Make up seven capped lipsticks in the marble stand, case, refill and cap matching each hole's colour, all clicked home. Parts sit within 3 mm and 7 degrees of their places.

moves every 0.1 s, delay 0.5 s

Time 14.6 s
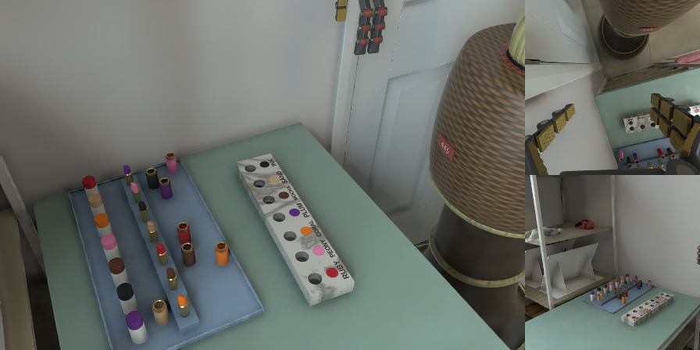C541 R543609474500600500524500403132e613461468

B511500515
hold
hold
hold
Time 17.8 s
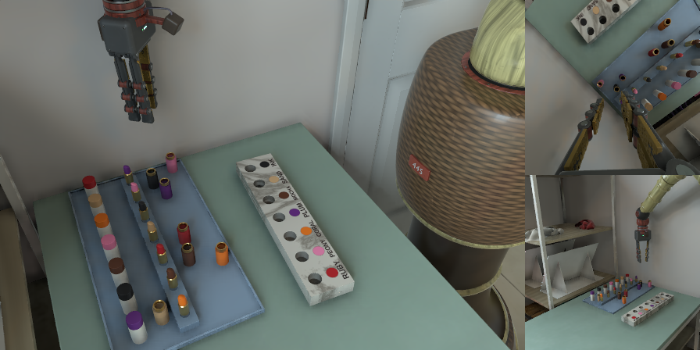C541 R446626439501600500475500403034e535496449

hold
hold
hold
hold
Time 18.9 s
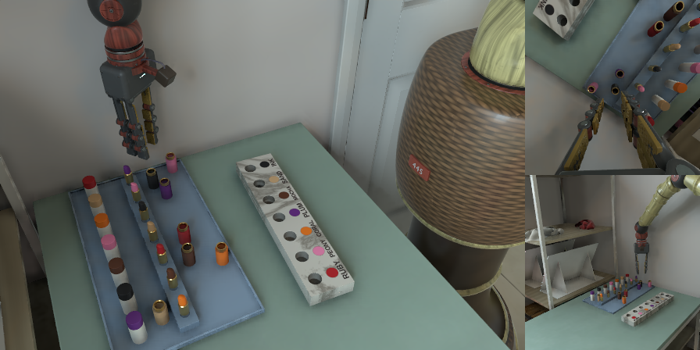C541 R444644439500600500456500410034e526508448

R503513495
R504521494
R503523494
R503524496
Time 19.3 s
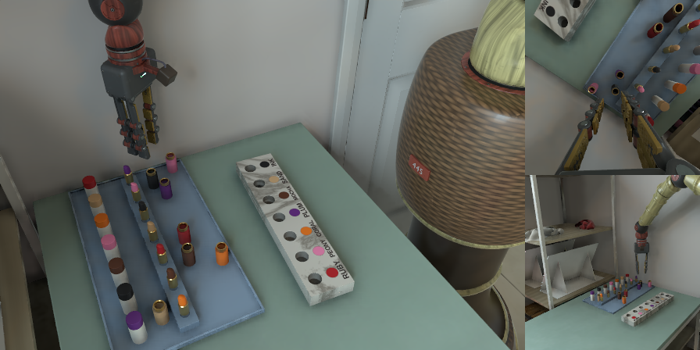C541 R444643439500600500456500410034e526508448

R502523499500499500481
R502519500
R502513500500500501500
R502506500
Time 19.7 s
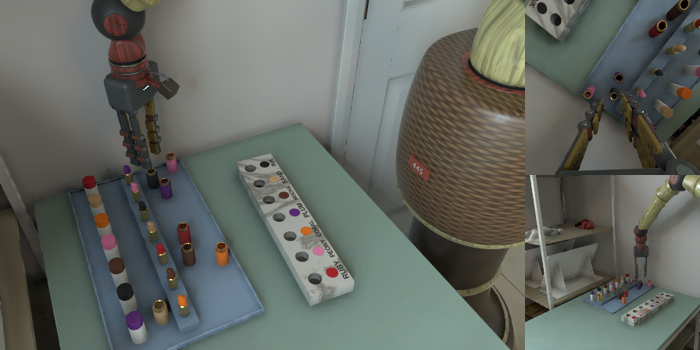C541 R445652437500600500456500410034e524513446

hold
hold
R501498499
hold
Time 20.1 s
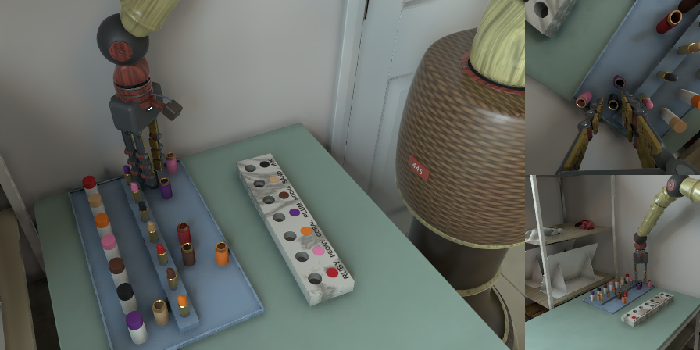C541 R445660436501600500457501410034e521518446

R501498499500500500494
R501496500
R501488500
R502480500500501500500
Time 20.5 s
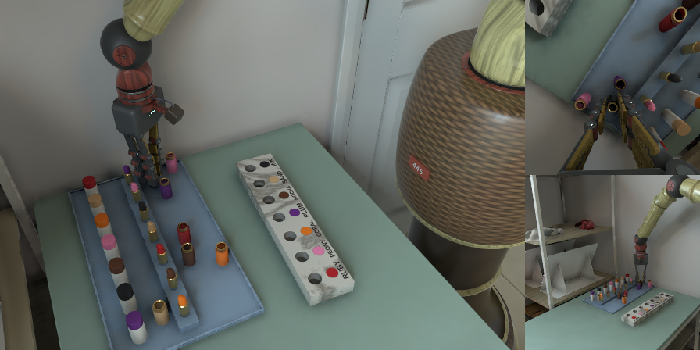C541 R446661437500600500457500410020e521519446

R504474500500506500500
R509474501500511500500
R520477502500514500500
R535483504500514499500
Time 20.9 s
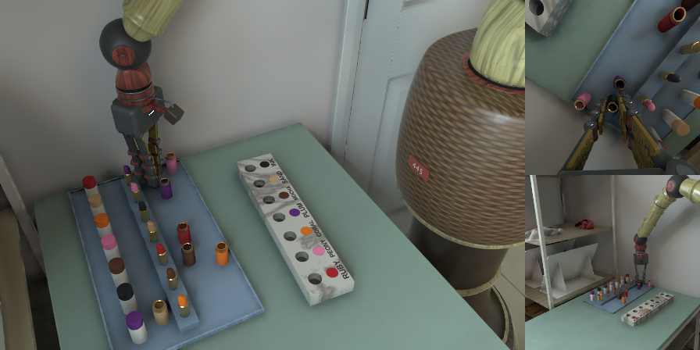C541 R445661436500600500457500410020e521519446

R545487505500514500500
R550489506500514500500
R552492506500514499500
R551494506500514499500
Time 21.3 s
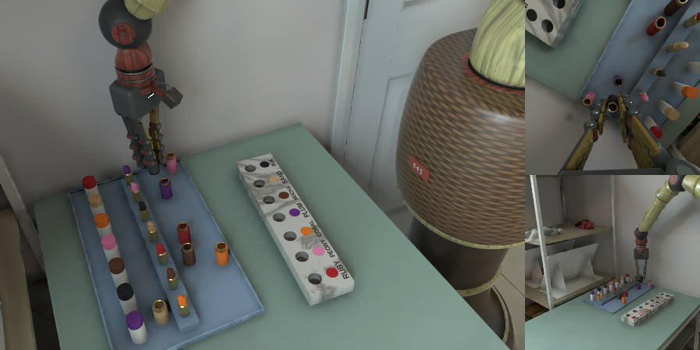C541 R448651437500600500447500415020e524512446

R550496506500514499500
R549497506500514499500
R543499506500514499500
R534501505500514499500
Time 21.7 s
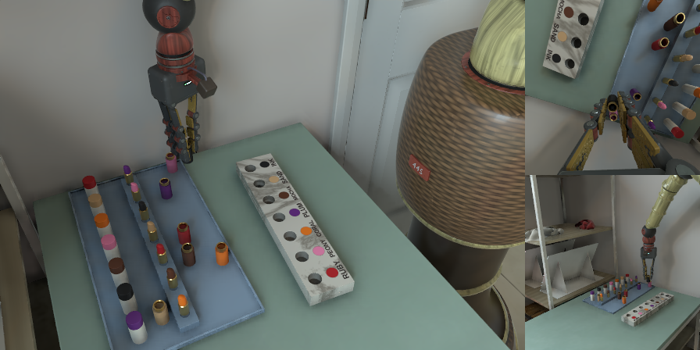C541 R467647439499600500431499428020e534499448

R520505503500514499500
R510509501500513499500
R503506500500508500500
hold
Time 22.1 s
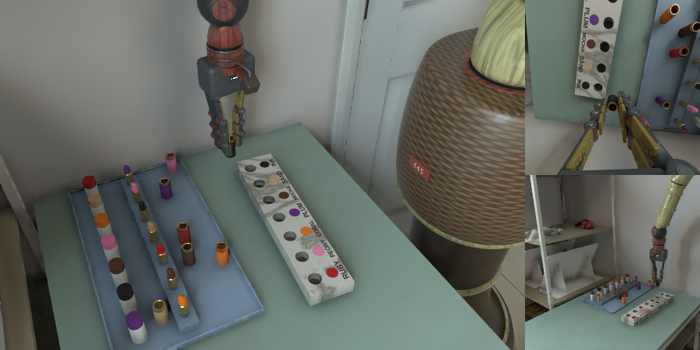C541 R487646442499600500417499444020e544490449

hold
hold
R501498500
R500502500
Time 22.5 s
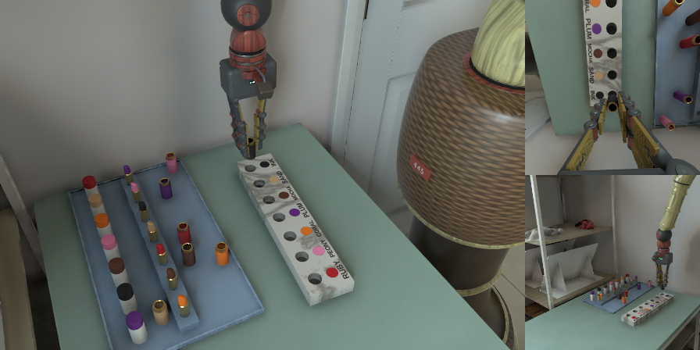C541 R495649443500600500408500461020e546488449

R500509501
R501514501
R501515501
R501512501500501500500
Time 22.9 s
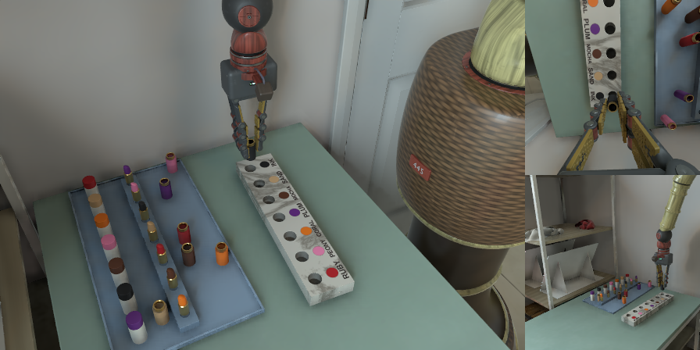C541 R495649443500600500408500462020e546489449

R502510501
R501509500
R501509500
R501507500
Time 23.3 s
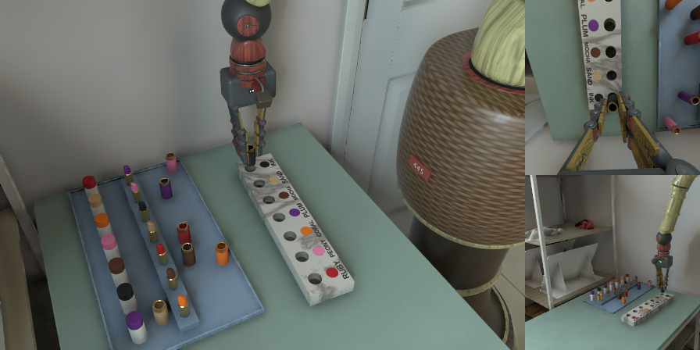C541 R495653444500600500408500462020e544491449

hold
hold
Re494499497
hold
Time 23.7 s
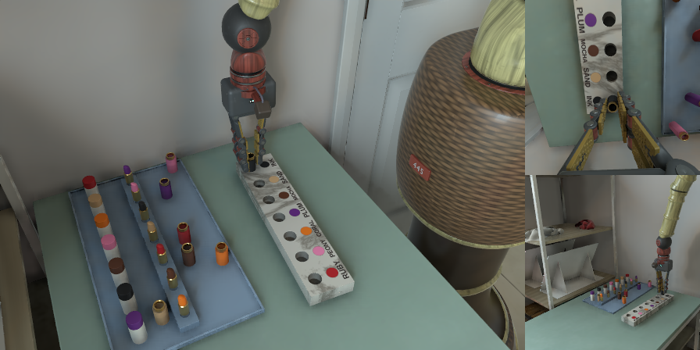C541 R495659444501600500407500463020e541495449

hold
hold
R501499500500500500514
hold
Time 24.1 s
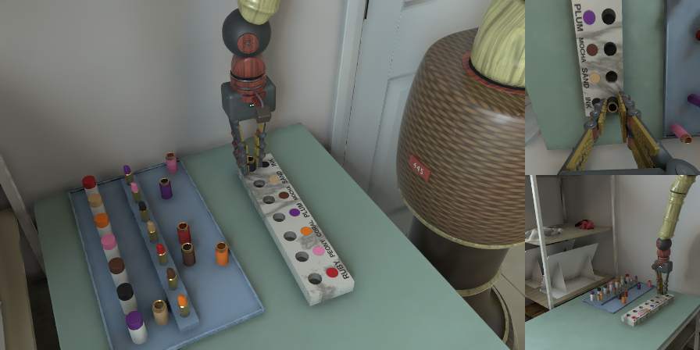C541 R495660444500600500407500463020e539497449

hold
hold
hold
hold
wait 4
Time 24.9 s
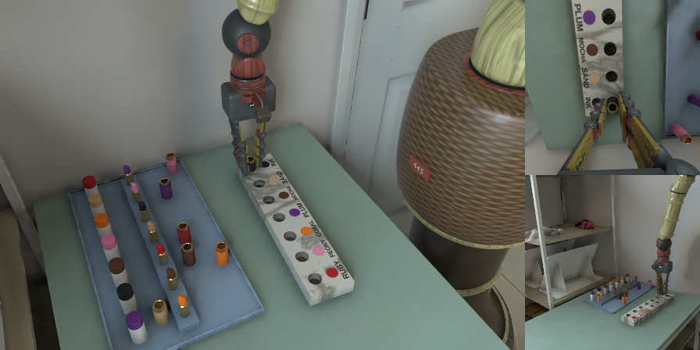C541 R495660444501600500407501463020e539496449

hold
hold
R501488500
R501477500
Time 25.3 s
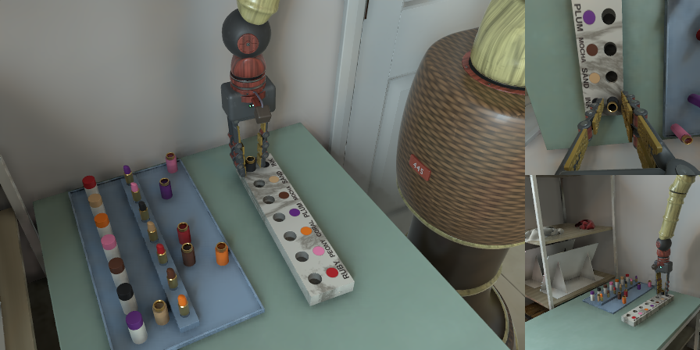C541 R495660444501600500407501463034e539496449

R501470499
R501472497500501500500
R495480486500507500500
R490490474501513500500
R484495461501515500500
R481496452500515500500
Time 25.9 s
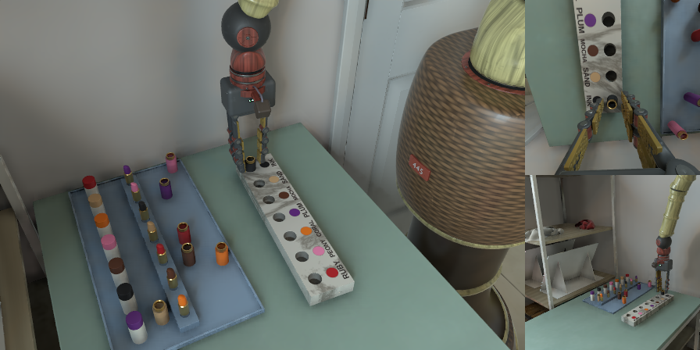C541 R495656444500600500407500463034e541493449

R481496449499515500500
R481497449499516501500
R480497450499516501500
R480498450499516500500
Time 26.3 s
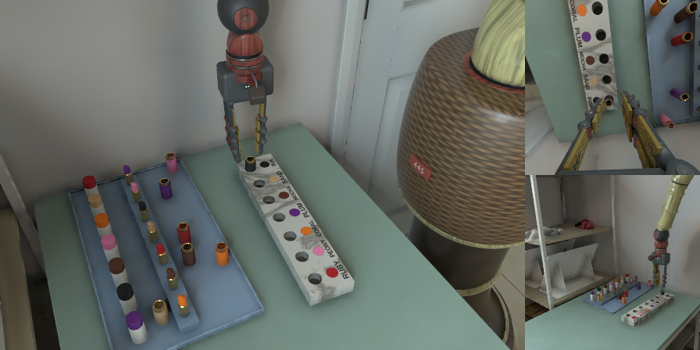C541 R493648438500600500404500472034e545489446

R480498450499515500500
R480499450499515501500
R480499450499516501500
R481499450499516501500
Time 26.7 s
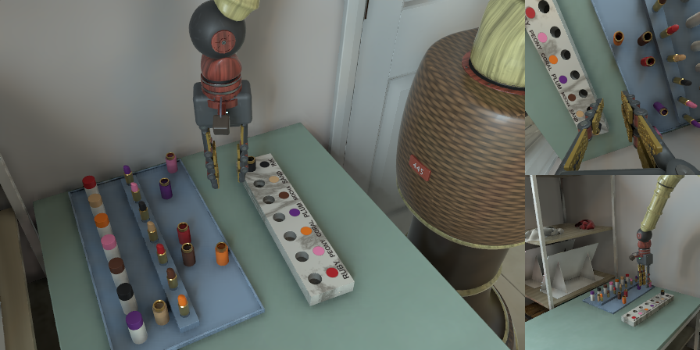C541 R484647417500600501400500495034e543493435

R480499450499515501500
R480500452499515500500
R481501455499516500500
R483502460499516501500
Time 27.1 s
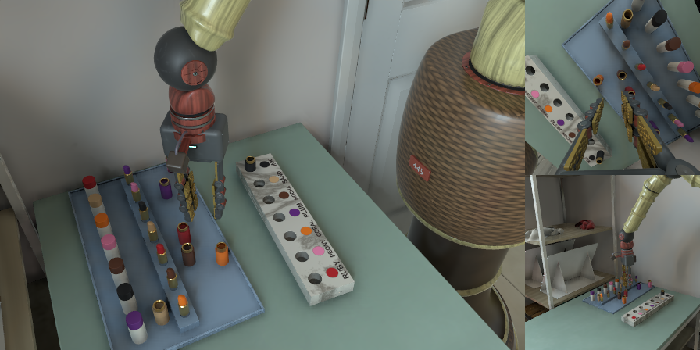C541 R475647395500600501402500518034e540500423

R488502471499515501500
R493502482499514501500
R497500492499509501500
hold
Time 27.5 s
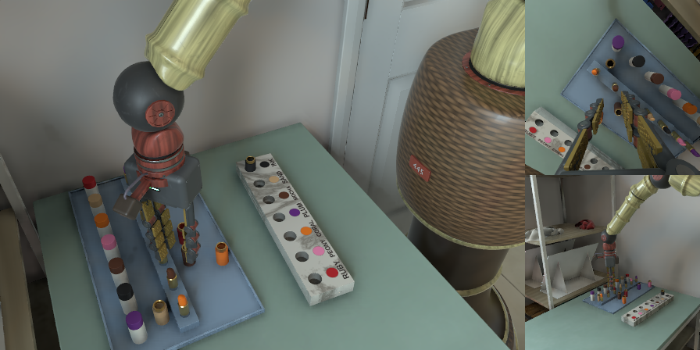C541 R467647373501600501408500540034e537509412

hold
hold
R500499501500500500500
hold
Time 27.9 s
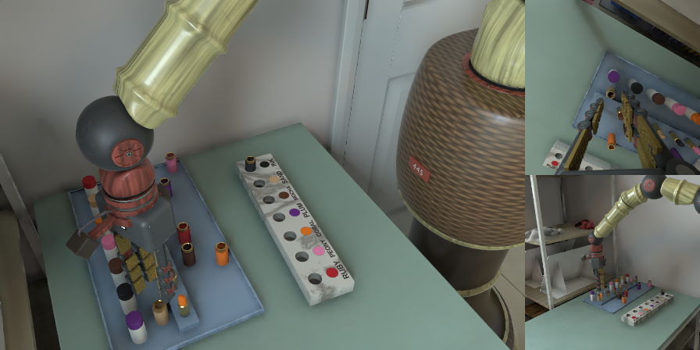C541 R461649359500600501420500559034e534518405

R501502501
R503509501
R503517501
R502522501
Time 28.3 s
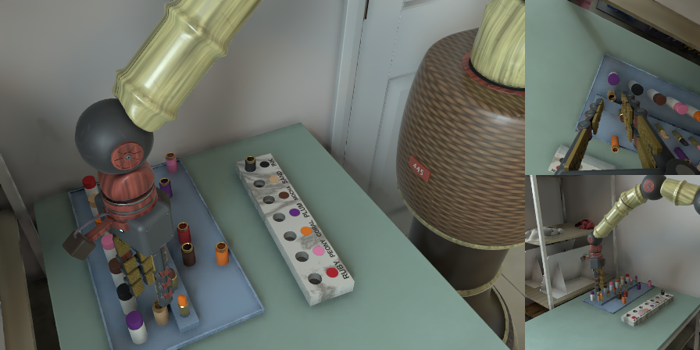C541 R461649359500600500421500562034e534519405

R501522501500500500481
R501517502
R501509502
hold
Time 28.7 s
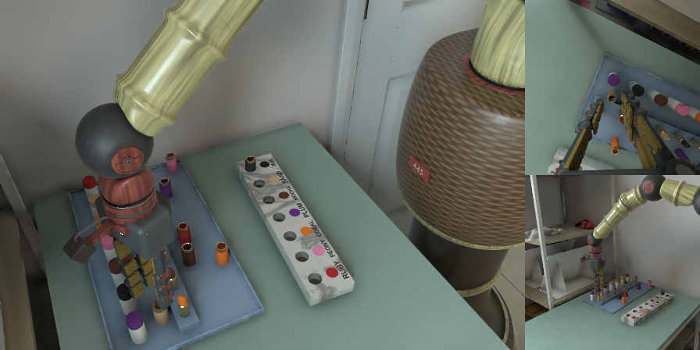C541 R461651358500600501421500562034e534520404

R500498501
hold
hold
hold
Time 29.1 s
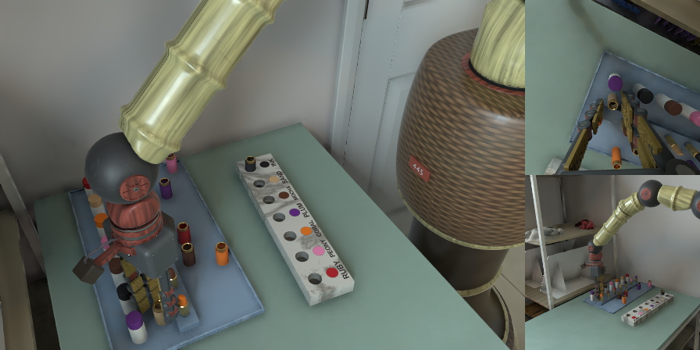C541 R462661358501600501421500562034e532526403

R501498501
hold
hold
R501498501500500500494
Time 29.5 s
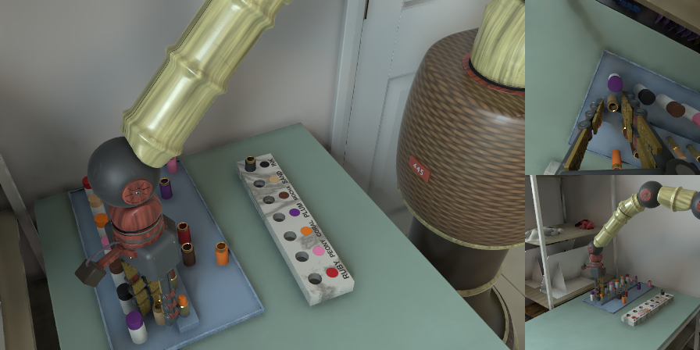C541 R462662358500600501421500562032e532527403

hold
R500498502
hold
R500498503
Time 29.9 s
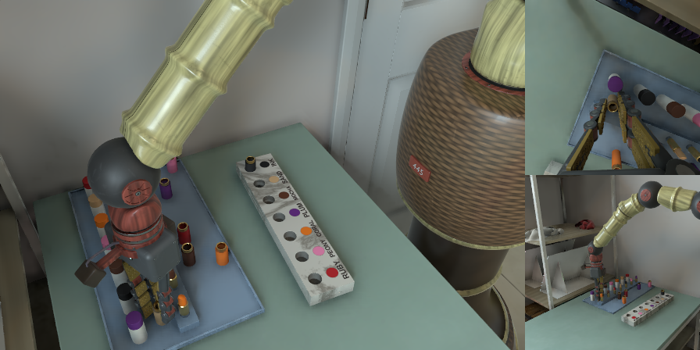C541 R462662358500600501421500562020e532527402

hold
hold
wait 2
R501487501
R501476501
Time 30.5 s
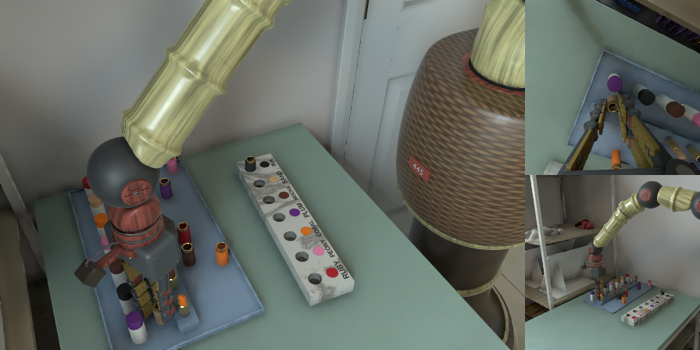C541 R462662359500600501421500562020e532527403

R500464501
R502462502500499500500
R503467506500494500500
R507477514500488499500
R514487527500485499500
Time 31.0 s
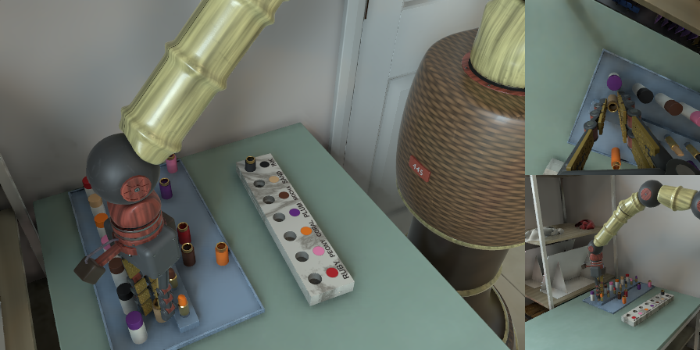C541 R461659359500600501421499562020e532526403

R520491539500484499500
R525495547500484499500
R526496549500485500500
R526498549501485500500
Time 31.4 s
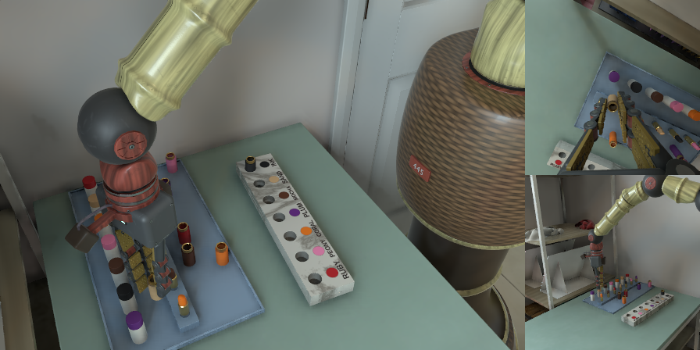C541 R463645360500600501418499557020e536516405

R526500549501484499500
R525502549501484499500
R525502549500485499500
R526503549500485499500
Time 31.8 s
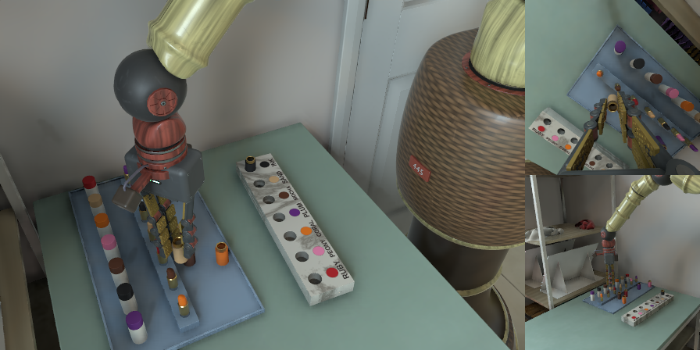C541 R471643377500600500407500536020e540505413

R526504549501484499500
R526506549501484500500
R525507547501485500500
R524510543501485499500
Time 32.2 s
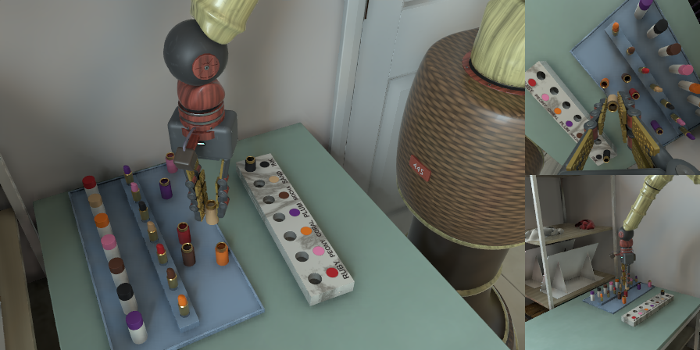C541 R481643397500600500401500514020e544496424

R520512537501484499500
R514514526500484500500
R507512515500486500500
R504507506501491500500
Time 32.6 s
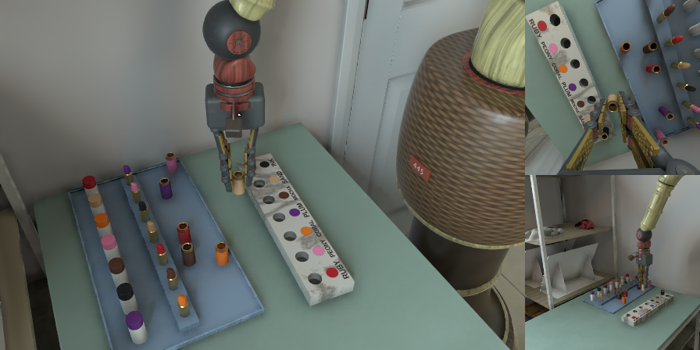C541 R492646418500600500400500491020e547490434

hold
hold
hold
R501503501
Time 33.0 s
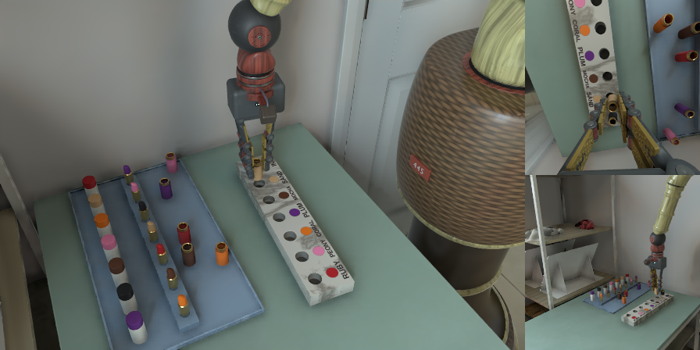C541 R499652432500600500405500468020e547490442

R501509500
R501511500
R501510500
R501509500
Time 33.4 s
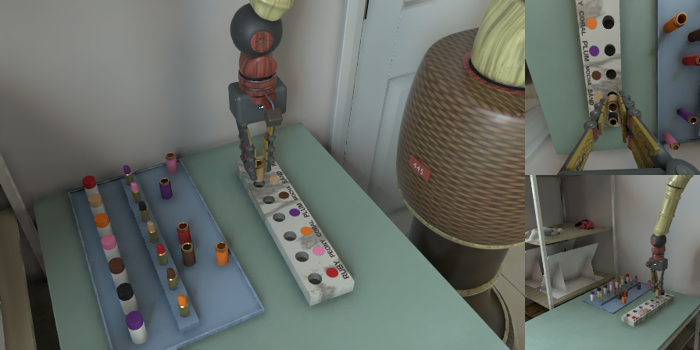C541 R499653432500600501407501463020e546491442

R501508501
R501505501
hold
hold
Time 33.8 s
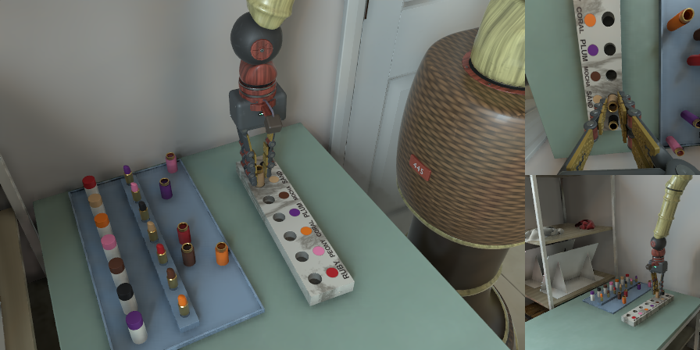C541 R499657432501600501407501463020e544494442

R501498500500500500514
hold
hold
hold
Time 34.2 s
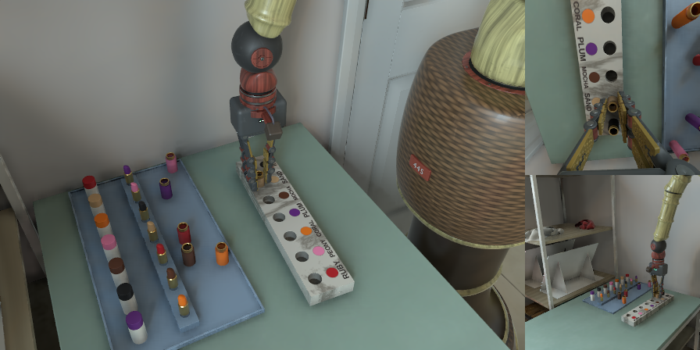C541 R499661433500600501407501463020e542496441

hold
hold
hold
hold
hold
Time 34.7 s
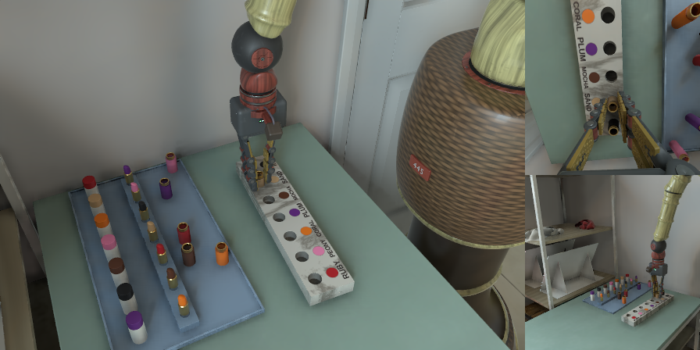C541 R499661432500600501407501463021e542496441

hold
R501487500
R500474500500499500500
R498463498500493500500
R497460494500486500500
R487464480500483500500
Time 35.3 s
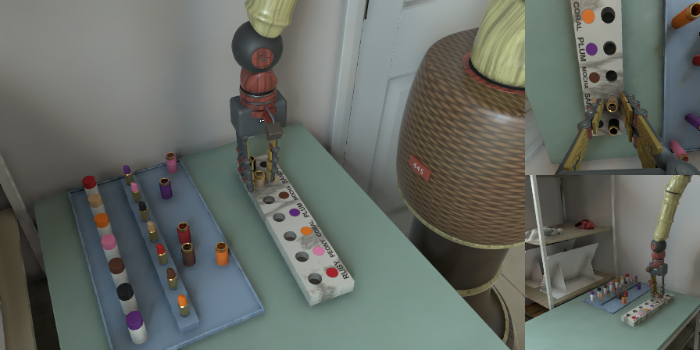C541 R499660432500600501407501463034e542496441

R477472466500483500500
R470481457500483499500
R468487454500483499500
R469492453500483500500
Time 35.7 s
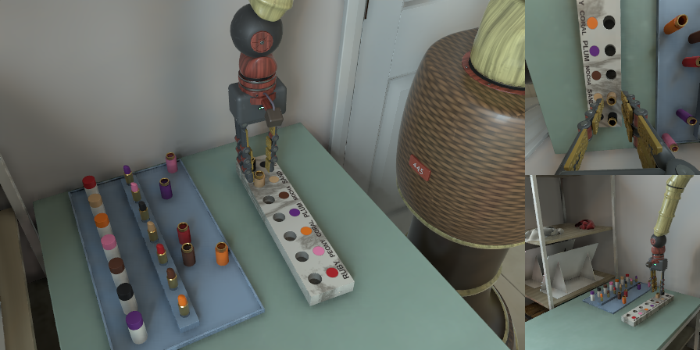C541 R499652432500600501409500459034e547490442

R469496454499483500500
R469500455499483500500
R470506457499483501500
R476513465499483501500
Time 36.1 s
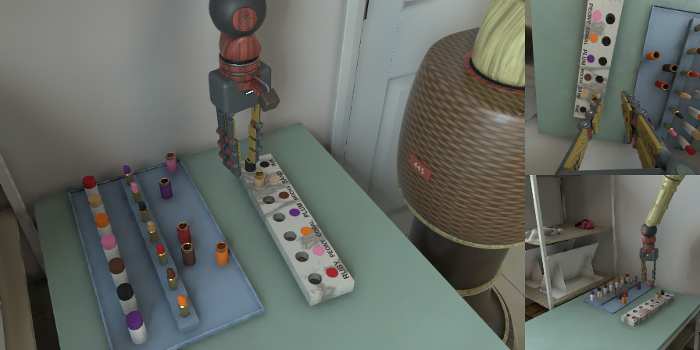C541 R491639420500600501422500438034e551487437

R484519477499483501500
R493521490499483501500
R499518498499484501500
R501510502499490501500
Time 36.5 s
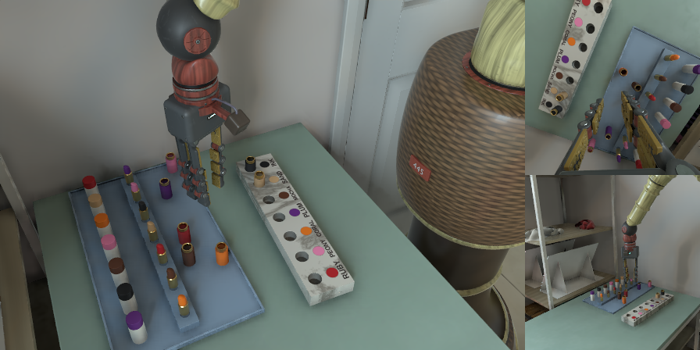C541 R477638399501600501440502420034e544494427

Re490504497
hold
Re492503497
hold
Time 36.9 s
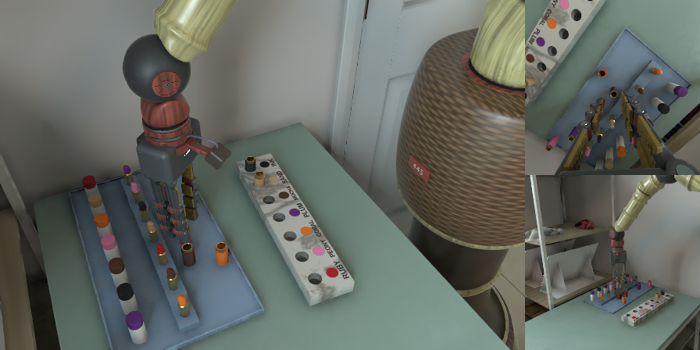C541 R469646388501600501462502408034e538504420

hold
R501506501
R501514500
R501522500
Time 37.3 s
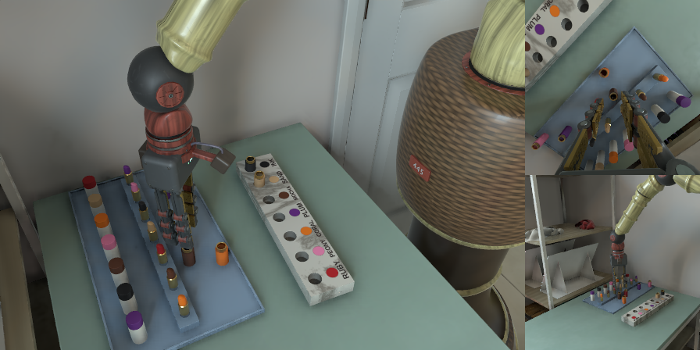C541 R469649388500600501470501405034e537505419

R500523500500500500481
R501520501
R501514502
R501506502
